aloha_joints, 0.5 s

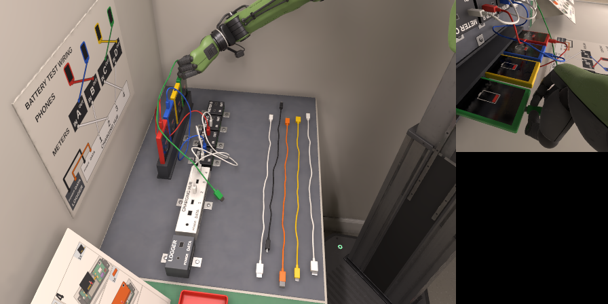R joints -19 54 40 46 -16, 331 -676 165, 63 -61 -47, 70 71 2, 0, tips 15 36 105, 19 58 109, 7 44 66, -10 42 58. Torso joints 927. Base. Camera 743 207 824, -38 -57 -73, -83 56 0
[-0.329, 0.944, 0.695, 0.798, -0.274, 0.00, 0.015, 0.036, 0.105, 0.019, 0.058, 0.109, 0.007, 0.044, 0.066, -0.010, 0.042, 0.058, 0.927, 0.000, 0.000, 0.000]

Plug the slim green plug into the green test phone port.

[-0.308, 0.942, 0.675, 0.814, -0.296, 0.08, 0.018, 0.031, 0.106, 0.017, 0.064, 0.107, 0.006, 0.044, 0.075, -0.010, 0.040, 0.065, 0.928, 0.000, 0.000, 0.001]
